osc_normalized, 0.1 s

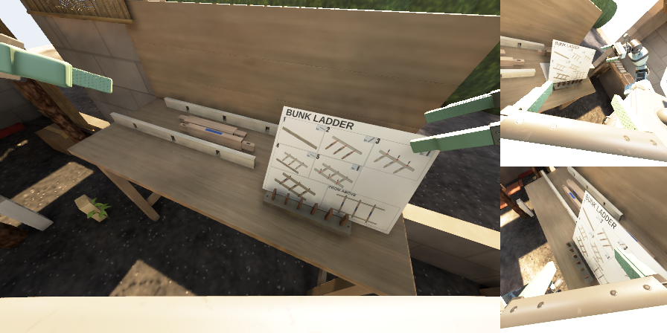R 422 -308 362, 49 50 -71, 71 -70 -1, 110. L 392 196 454, 21 -88 -42, -82 -39 41, 110. Base. Head 0 48. Camera 183 0 531, 67 0 -74, 0 -100 0

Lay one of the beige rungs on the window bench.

[0.000, 0.000, 0.000, 0.000, 0.000, 0.000, -1.00, 0.000, 0.000, 0.000, 0.000, 0.000, 0.000, -1.00, 0.010, 0.016, -0.003, 0.000, 0.000]
